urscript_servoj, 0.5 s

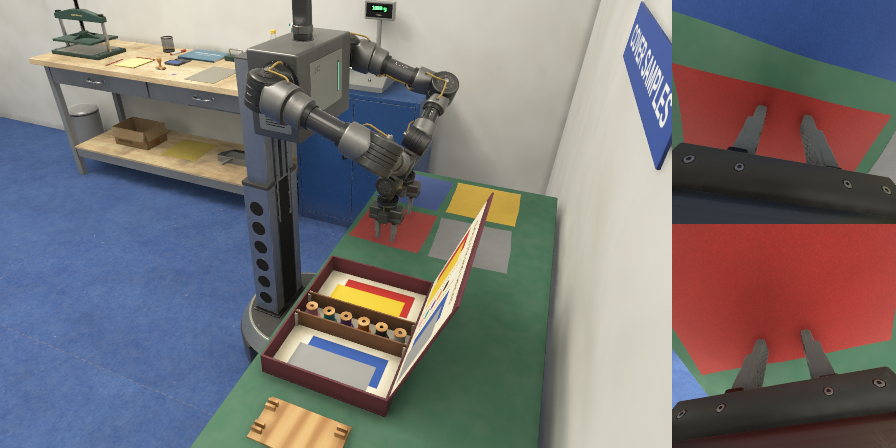R joints 75 6 -120 99 -61 -19 90, 394 -74 816, 0 0 -100, 100 3 0, 41. L joints 76 12 -121 104 -60 -22 92, 387 115 816, 0 0 -100, 100 4 0, 43. Torso joints 840. Base. Camera 837 -1337 1752, -37 74 -56, 89 45 0
servoj([1.3161, 0.1132, -2.0921, 1.7304, -1.0605, -0.3334, 1.5630]) # right
rq_move(160) # right
servoj([1.3183, 0.2157, -2.1096, 1.8188, -1.0467, -0.3792, 1.6127]) # left
rq_move(156) # left
set_torso([0.840])
set_base([0.000, 0.000, 0.0000])

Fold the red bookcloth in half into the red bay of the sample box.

servoj([1.3093, 0.1118, -2.0961, 1.7191, -1.0535, -0.3342, 1.5448]) # right
rq_move(252) # right
servoj([1.3109, 0.2151, -2.1116, 1.8060, -1.0404, -0.3799, 1.6009]) # left
rq_move(179) # left
set_base([0.000, 0.000, -0.0004])
